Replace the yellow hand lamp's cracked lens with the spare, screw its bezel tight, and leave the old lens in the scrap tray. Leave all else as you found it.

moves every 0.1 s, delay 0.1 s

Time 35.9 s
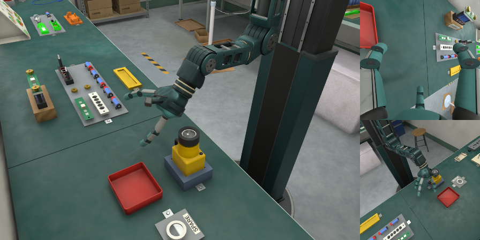C539 R475629414434570525502468595148t500416653i573542653m427542653e563585460

hold
R500497500
R500490500e500491500
R500483500e500482500
R500481500e500479500
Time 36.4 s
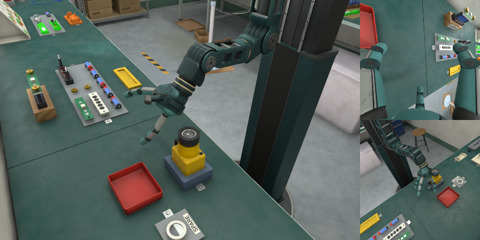C539 R475626414434570525502468595148t500416653i573542653m427542653e563584460

R500487500e500485500
hold
hold
hold
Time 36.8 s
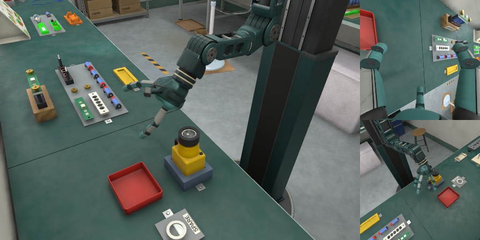C539 R475622414434570525502468595148t500416653i573542653m427542653e563578460

hold
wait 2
R498500499 B498500500
R497500498 B497500500
R495499497 B495500500
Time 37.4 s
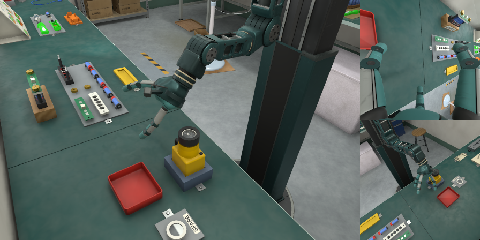C539 R475622414434570525502468595148t500416653i573542653m427542653e563578460

R495499497 B493500500
R493500496 B491500500
R492500496 B491500500
R491499495 B490500500
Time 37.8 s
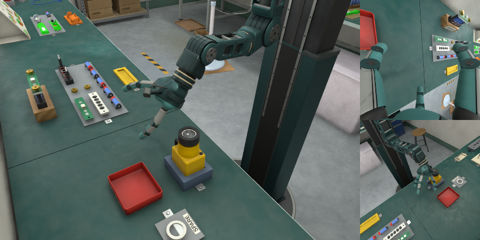C539 R475622413434570525502468595148t500416653i573542653m427542653e563578459

R490500494 B488500499
R488500493 B486500499
R488500493 B486500500
R488499493 B485500500
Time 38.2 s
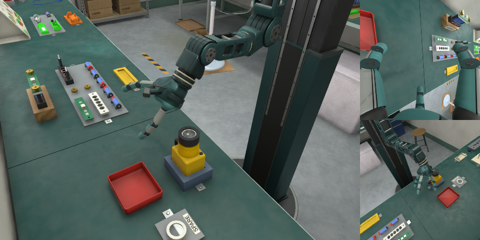C539 R475622414434570526502468595148t500416653i573542653m427542653e564577458

R487500492 B484500500
R485500491 B483500499
R485500492 B483500500
R485499492 B483500500
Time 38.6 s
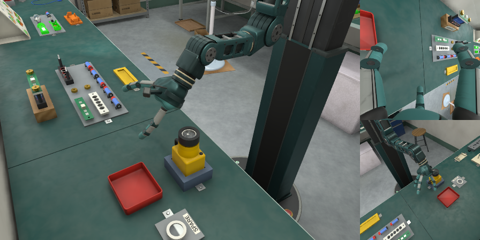C539 R475622413434570526502468595148t500416653i573542653m427542653e564577457

R485500492 B483500500
R485500491 B482500499
R485500491 B482500499
R485500491 B483500500
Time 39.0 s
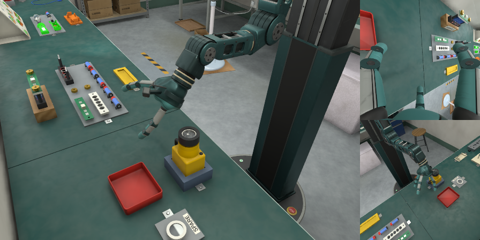C539 R475622414434570526502468595148t500416653i573542653m427542653e565575457

R486499492 B484500500
R486499492 B484500500
R486500492 B485500500
R487500492 B486500500
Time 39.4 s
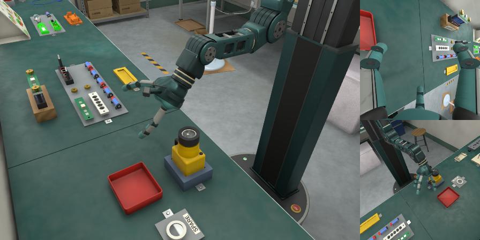C539 R475622414434570526502468595148t500416653i573542653m427542653e565573456

R489500493 B486500500
R490500494 B487500499
R490500495 B489500499
R491500495 B491500500
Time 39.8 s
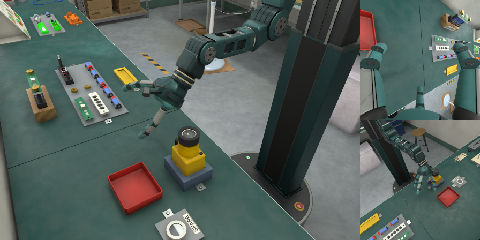C539 R475622414434570526502468595148t500416653i573542653m427542653e566571456

R492500496 B492500500
R494500497 B493500500
R495500497 B494500500
R497500498
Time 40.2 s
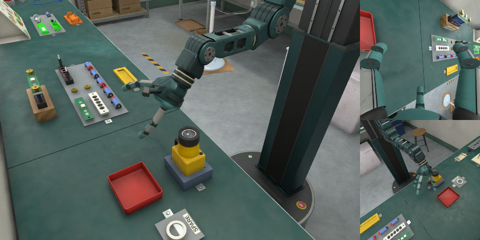C539 R474622414434570526502468595148t500416653i573542653m427542653e566570455

B498500500
hold
hold
hold
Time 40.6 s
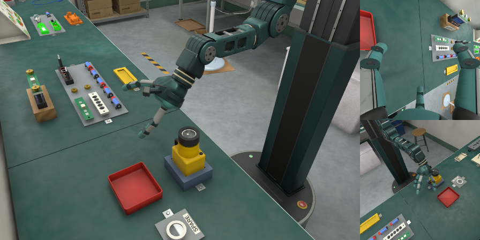C539 R475622414434570526502468595148t500416653i573542653m427542653e566569455

hold
hold
R502490499496501499500t500505500i496498500m504498500
R505481498492501498500t500510500i491495500m509495500
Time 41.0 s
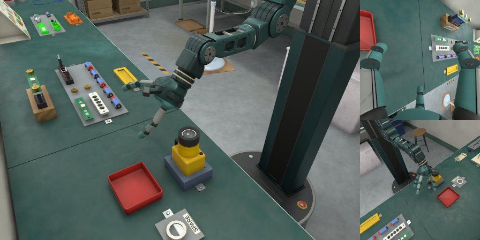C539 R475621414434571525503469595148t500417653i572541653m428541653e566569456

R509476495488502498500t500511500i490494500m510494500
R515477493485503497500t500509500i491495500m509495500
R518478491483504496500t500507500i491495500m509495500
R520482491482505495500t500505500i491495500m509495500
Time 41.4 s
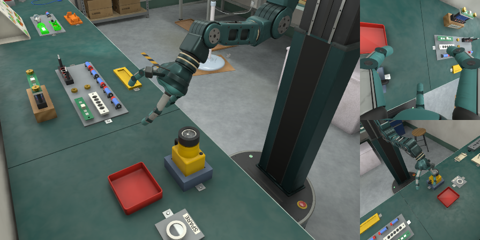C539 R480611411438578512505489599121t500430653i559534653m441534653e570572460

R520486490482505495500t500505500i491495500m509495500
R519488490482505494500t500506500i491495500m509495500
R519489490482505494500t500508500i491495500m510495500
R520490491482505494500t500508500i490494500m510494500
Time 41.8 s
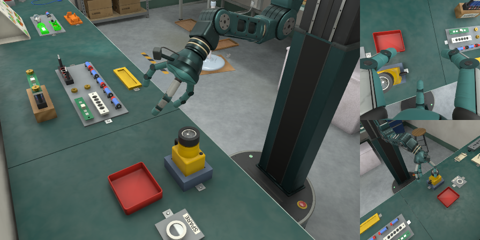C539 R488606407444583497512511599102t500437653i550529653m450529653e574574463

R521492491482505494500t500508500i490494500m510494500
R522493491483505493500t500508500i496498500m504498500
R523494490483504492500t500508500i496498500m504498500
R524495489483504492500t500509500
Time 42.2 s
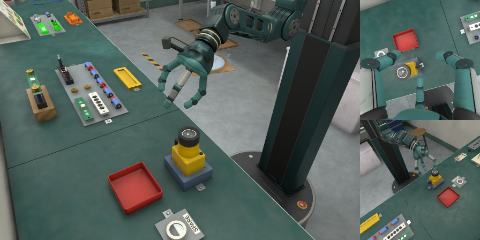C539 R497603402451585480521534592081t500447653i541523653m460523653e580576467

R526496488484505492500t500503499i494497499m506497499
R527497489486504493500t500513498i481489495m519489495
R525500490489503494500t500503500i500500499m500500499
R520503492492502496500i505503501m495503501
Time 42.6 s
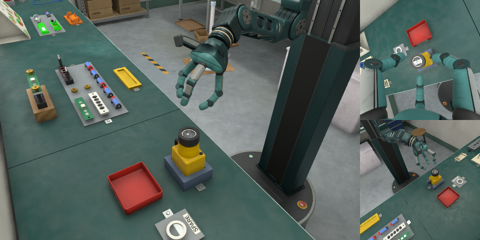C539 R509602397459583463532551580055t500459652i529517650m471516650e589577472

R512504494496501498500
R506504497t500499500
hold
R500502500500500500500
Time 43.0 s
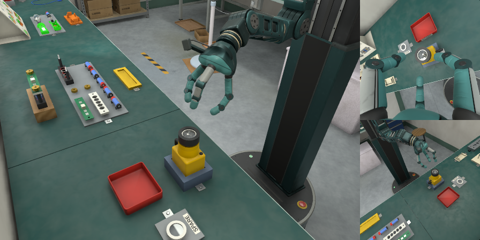C539 R513603395460583460533554578070t500456653i538522652m463522652e591578474

hold
hold
hold
R497504497504501496500t500501500i499500500
R493508493508501492500
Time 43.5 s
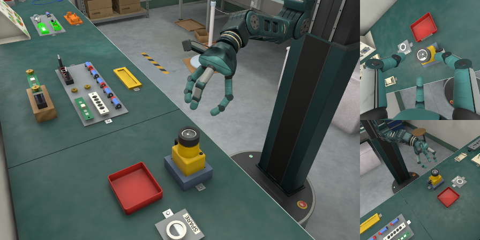C539 R513603395460583460533554578070t500456652i538522653m463522653e591578474

R491509490512501489500
R491509490514502487500
R491508491515502486500
R492507492515502486500
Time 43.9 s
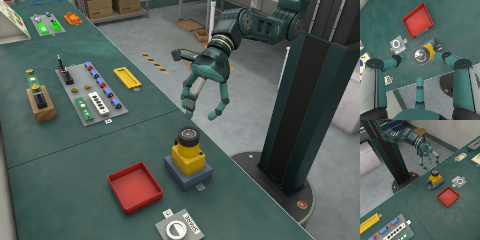C539 R509608392474594477543533584070t500457652i537521653m462522653e578574462

R493507493515502487500
R493508493515503487500
R494510493515503487500
R494511493514502487500
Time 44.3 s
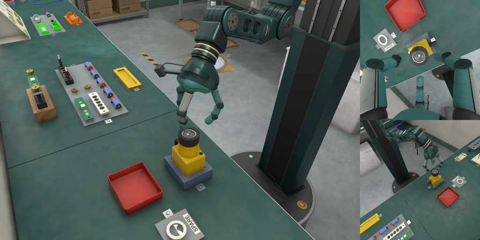C539 R507611389493600498549505587070t500457652i537521653m462522653e565567449

R495513495514502488500
R497515497512502489500
R499518499508501493500
R500520500
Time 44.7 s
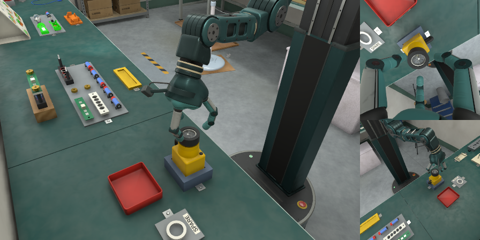C539 R506617388510598517551480584070t500457652i537521653m462522653e556557439

R501515500
R500508500
R500503500
hold
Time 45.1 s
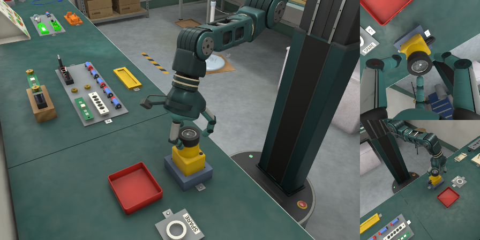C539 R506622388511598518550479584070t500457652i537521653m462522653e555556438

hold
R500500500500499500500t500506500i495497500m505497500
R501500500t500510500i491495500m509495500
R501500500500499500500t500508498i489494497m511494497
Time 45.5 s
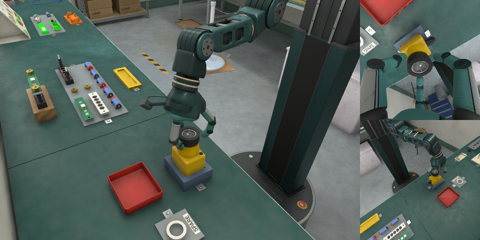C539 R506623388511598518550479584060t500463653i533519653m466519653e555556438

R500500500500499500500t500501500i499499500m501499500
R500500500500499500500t500506498i493496498m507496498
R500500500500498500500t500519494i479488492m521488492
R500500500500491500500t500530488i466480481m535480481
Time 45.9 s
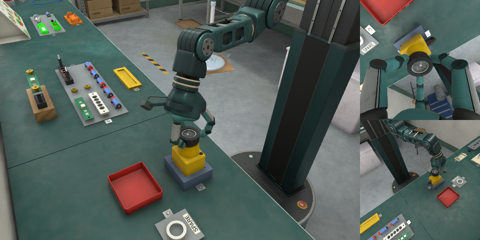C539 R506623388511598518549479585054t500465652i530517652m469518652e555556438

R501500500500482500500t500532486i462478477m538478477
R501499500500471500500t500530487i464479479m536479479
R502499500500461500500t500527488i466480481m534480481
R502499500500452500500t500525490i468482483m532481483
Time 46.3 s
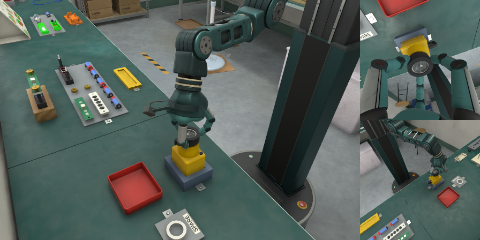C539 R506623388503598520513479597051t500467651i529517652m470517652e554556439

R502499501500446500500t500524490i470482484m531482484
R501499501500444500500t500523491i470483485m530483485
R501499501501443500500
R501499501501443500500i471483485
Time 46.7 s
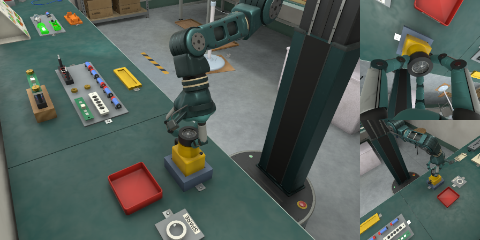C539 R506623388487598516441479578051t500467651i529517652m470517652e551552437

R500499502500443500500
R500499502500443500500
R499499502500443500500i471483486m529483486
R499499502500443500500
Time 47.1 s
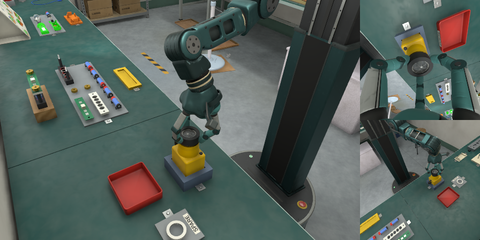C539 R507623388479598502403479510051t500467651i529517652m470517652e548547433

R499499502500443501500
R499499501500443501500
R498499501500444501500
R498499500500444501500
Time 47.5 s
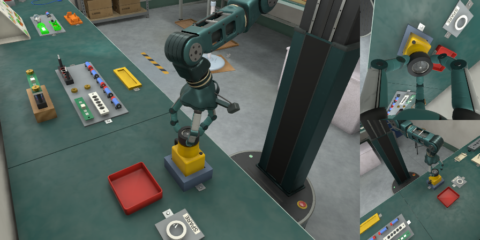C539 R506623388484598486425479437051t500467651i529517652m470517652e547544430

R498499500500443501500t500522492i471484486
R498499500500442501500
R498499499500443501500
R498499499500443500500
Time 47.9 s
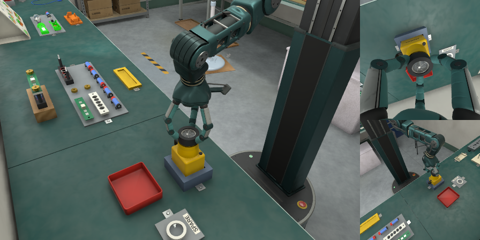C539 R506622389497598479485479403051t500467652i529517652m470517652e549545430

R498499499500443500500i472484486m528484486
R499500499500443501500
R500500499500443501500m528484487
R500499499500443500500
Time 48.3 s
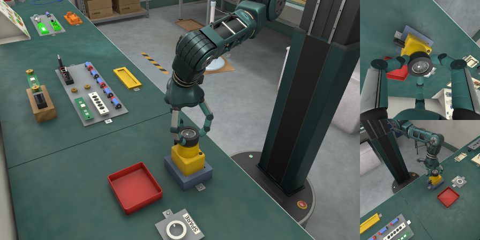C539 R506622388514598485567479429051t500467652i529517652m470517652e553551432

R500499498499443500500
R500499498499444500500
R500499499499444500500
R500499499500449500500
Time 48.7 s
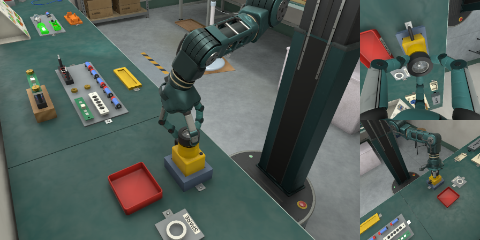C539 R506622388521598500598479500051t500467652i529517652m470517652e556555436

R501499499500455500500
R501499499500465500500
R500500500499475500500
R500500501499487500500
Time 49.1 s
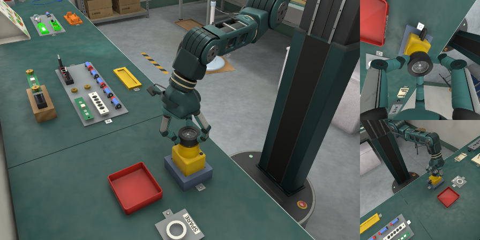C539 R506622388518598510587479546051t500467652i529517652m470517652e556556437

hold
hold
Rt500516495i479488491m521488491
R500499500501501500500t500505499i492496498m508496498
Rt500499500i501500500m499500500
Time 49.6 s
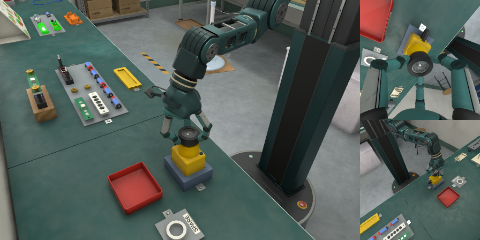C539 R506622388517598511583480551052t500466652i530517652m470517652e557557438

R500500500500503500500t500499500
R500500500500510499500t500499500i501501500m499501500
R500500501500518499500t500498500i501501500m499501500
R500500501500529500500t500496500i504502500m496502500
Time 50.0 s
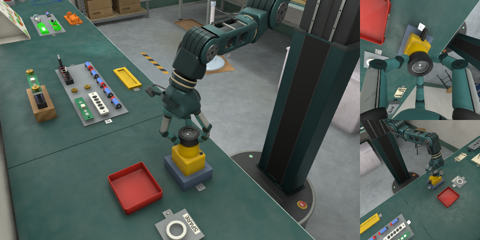C539 R506622388519598509588479543057t500464652i532518652m468518652e556557438

R500500502500539500500t500495500i504502500
R500500502500548500500
R500500502500555500500
R501500501500558500500
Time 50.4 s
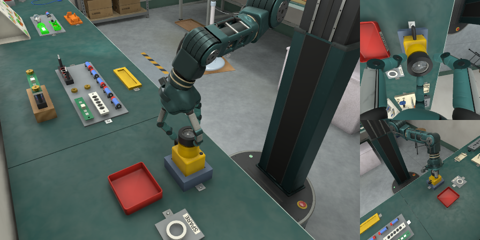C539 R506622388521598497597479488065t500459652i535520652m465520652e556555436

R501499500500558500500
R501500500501557500500
R500500500501558500500
R501500501500558500500
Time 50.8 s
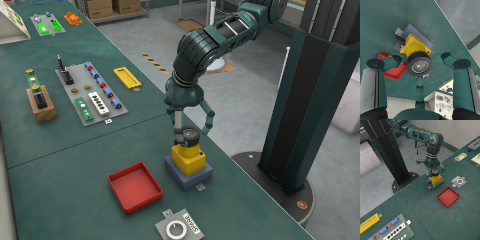C539 R506622388510598482548479415066t500459652i536521652m464521652e553549431

R501499501500558500500
R501500500500557500500
R501499500500558500500
R501500500500558499500
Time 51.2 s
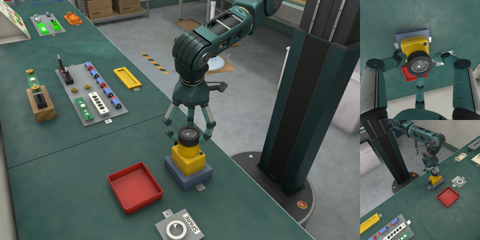C539 R506622388495598480480479404066t500459652i536521652m464521652e550546429

R501499499500558500500
R500500499500558500500
R501500500499558500500
R500500500499558500500
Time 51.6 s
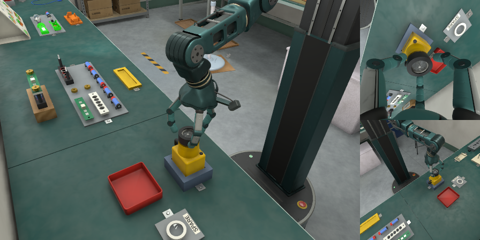C539 R506622388480598491411479459066t500459652i536521652m464521652e547544430

R500500499500558500500
R499499499500558500500
R500500499499557500500
R500501499499552499500
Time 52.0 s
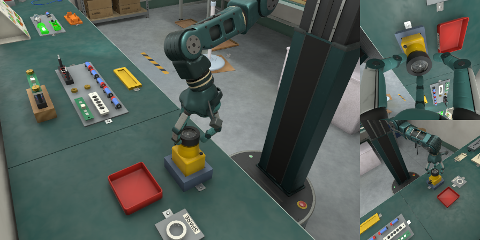C539 R506622388480598508410478538066t500459652i536521652m464521652e549549434

R500500499500545499500
R499500500500535500500
R500501500500525500500
R500500500500514500500
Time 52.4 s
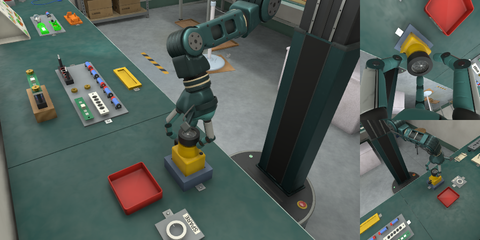C539 R506622388488598517441479578066t500459652i536521652m464521652e551552436

hold
hold
hold
R500500500500499501500t500504500i496498500m504498500
R500500500500498501500
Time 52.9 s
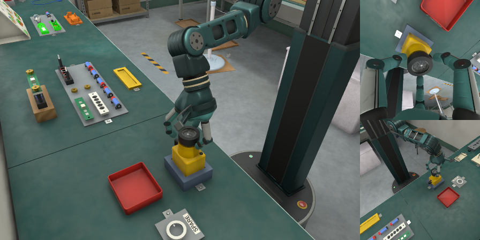C539 R506622388488598517445479581066t500459652i536521652m465520652e551552437

Rt500504500i496498500m504498500
R500500501500499500500t500504500i496498500m504498500
Rt500504500i496498500m504498500
R500500500500498500500t500501500m502499500
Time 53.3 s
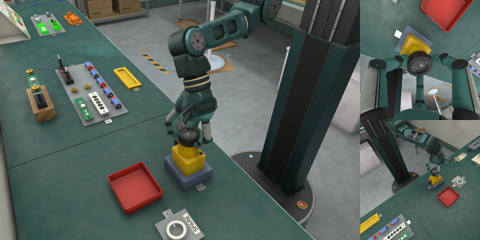C539 R506622388487598517443479580056t500464652i531518652m469518652e551553437

R500500500500491500500t500506498i492496497m508496497
R500500501500481500500t500511497i487492495m514492495
R500500501500470500500t500512497i485492495m515491495
R500499501500461500500t500511497
